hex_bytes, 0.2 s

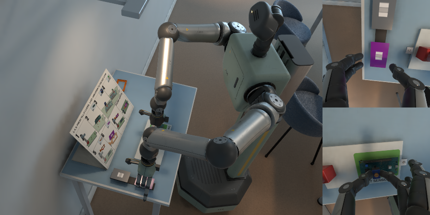R 64 1215 837, 2 100 8, 24 -8 97, 11, tips 0 -15 144, 23 80 144, 0 14 146, -23 78 145. L 19 1191 547, -1 100 -5, 25 6 97, 62, tips 0 41 145, 23 -39 147, 0 -39 147, -23 -103 129. Base. Camera 2037, 6 78 63, 100 -7 0

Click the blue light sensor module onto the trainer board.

7FE7F3849800800800FFB8008008008007EC804800800800800800800800800800800800800834800800800800800800800800800800800800800800800
